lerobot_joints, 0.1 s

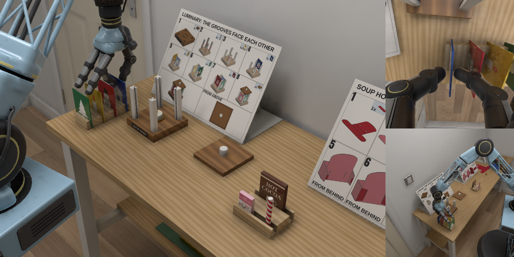R joints 2 42 33 101 -30 47 -123, 692 244 116, 0 0 -100, -98 21 0, 13, tips 0 -19 176, 30 124 157, 0 17 178, -30 123 159. Torso joints 515. Camera -317 -746 875, 68 47 -57, 57 -82 -1
{"j1.pos": 2.5, "j2.pos": 41.7, "j3.pos": 32.6, "j4.pos": 100.7, "j5.pos": -29.8, "j6.pos": 46.6, "j7.pos": -123.5, "grip.pos": 8, "thumb_x.pos": 0.0, "thumb_y.pos": -19.2, "thumb_z.pos": 175.7, "index_x.pos": 30.3, "index_y.pos": 124.4, "index_z.pos": 156.9, "middle_x.pos": 0.0, "middle_y.pos": 17.0, "middle_z.pos": 178.2, "ring_x.pos": -30.3, "ring_y.pos": 122.8, "ring_z.pos": 158.7, "t1.pos": 515.5}

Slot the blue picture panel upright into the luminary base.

{"j1.pos": 2.5, "j2.pos": 41.7, "j3.pos": 32.6, "j4.pos": 100.7, "j5.pos": -29.8, "j6.pos": 46.5, "j7.pos": -123.5, "grip.pos": 7, "thumb_x.pos": 0.0, "thumb_y.pos": -18.2, "thumb_z.pos": 175.7, "index_x.pos": 30.3, "index_y.pos": 124.3, "index_z.pos": 157.0, "middle_x.pos": 0.0, "middle_y.pos": 14.9, "middle_z.pos": 178.2, "ring_x.pos": -30.3, "ring_y.pos": 125.3, "ring_z.pos": 156.3, "t1.pos": 515.5}
